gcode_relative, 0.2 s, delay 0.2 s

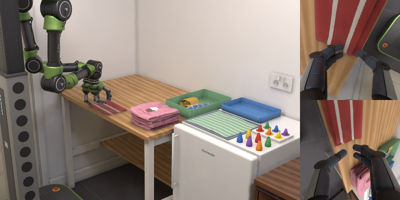R 420 -112 102, 59 0 -81, 81 0 59, 14, tips 0 -16 145, 12 15 147, -12 15 147. L 430 71 37, 33 9 -94, -91 -24 -34, 32, tips 0 25 145, 12 -24 147, -12 -24 147. Base. Camera -856 -2229 956, 57 75 -33, 80 -61 0

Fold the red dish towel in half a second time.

T1 G91 G1 X0.0 Y0.0 Z0.0 A0.0 B0.0 C0.0 S14.5
T2 G91 G1 X2.0 Y0.0 Z-7.2 A-1.4 B4.3 C0.5 S32.2
